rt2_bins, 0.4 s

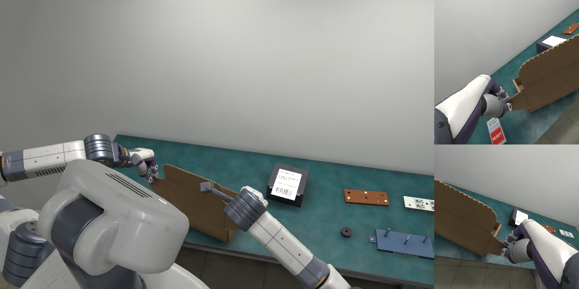R 463 -1 179, -1 24 -97, 100 0 -1, 0, tips 15 38 125, 16 54 126, 6 44 75, -10 40 66, -22 39 60. L 467 280 179, 0 -24 -97, -100 1 0, 0, tips 15 -39 125, 17 -54 126, 6 -43 74, -10 -40 66, -22 -39 59. Camera -83 -240 1028, 63 34 -70, 45 -89 -3

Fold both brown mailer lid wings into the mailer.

0 135 129 128 122 126 194 255 130 143 120 132 108 119 128 128 126 128 128 125 129 128 125 135 126 129 133 128 61 255 130 114 121 130 142 121 128 128 124 128 128 125 128 128 125
